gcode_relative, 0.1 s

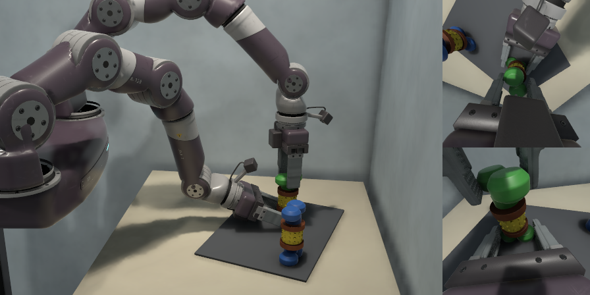R 538 144 27, 92 6 -39, 6 -100 -1, 68. L 541 144 118, 1 0 -100, -21 98 0, 50. Base. Camera 368 -980 587, 2 94 -33, 100 -1 1

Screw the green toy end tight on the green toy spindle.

T1 G91 G1 X0.0 Y0.0 Z0.0 A0.0 B0.0 C0.0 S58.1
T2 G91 G1 X0.7 Y-0.1 Z-0.1 A-0.4 B0.1 C10.0 S80.0
